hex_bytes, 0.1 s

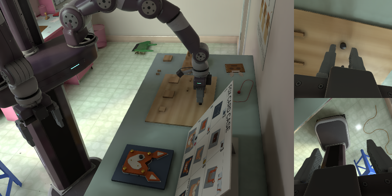R -382 525 589, 0 100 0, -66 0 -76, 94. L 165 699 932, 1 100 0, -27 0 -96, 30. Base. Camera 746, -6 59 81, 99 11 0

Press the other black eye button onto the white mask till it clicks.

8008008008008008000008007FC850800800800AEE800800800
